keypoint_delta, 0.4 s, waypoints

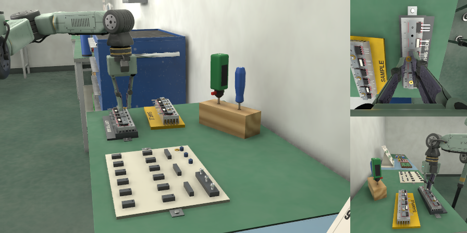R -161 290 1058, 1 100 0, -97 1 -25, 13. Base. Camera 1130, 0 30 95, 100 1 0

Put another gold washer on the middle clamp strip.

R488510518495500499504499502 B500500500
